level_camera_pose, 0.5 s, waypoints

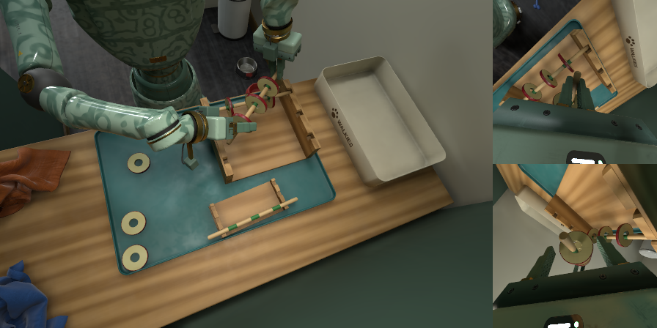R 46 541 298, 75 54 38, -66 64 38, 80. L 153 539 472, 23 97 -13, 83 -26 -49, 10. Base. Camera 1527, 11 93 34, 99 -12 0
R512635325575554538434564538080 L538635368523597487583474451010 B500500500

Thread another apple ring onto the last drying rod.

R497633320568570521427562528080 L543638364519597487580477444000
